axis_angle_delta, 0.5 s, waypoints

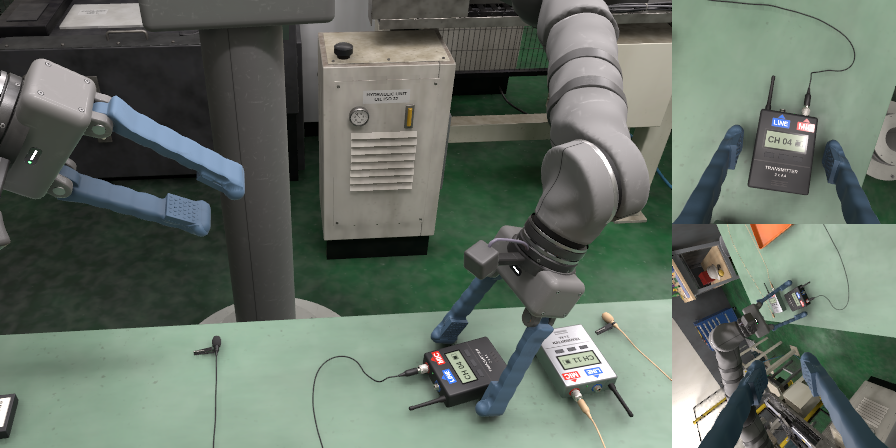R 698 -43 1124, -10 81 -58, -21 -58 -78, 40. L 709 215 870, 7 -38 -92, -98 -18 0, 92. Camera 1151 -8 1447, -77 12 -62, 15 99 1

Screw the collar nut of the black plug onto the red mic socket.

right position: 0.0 0.0 0.0
left position: -0.3 1.3 7.5
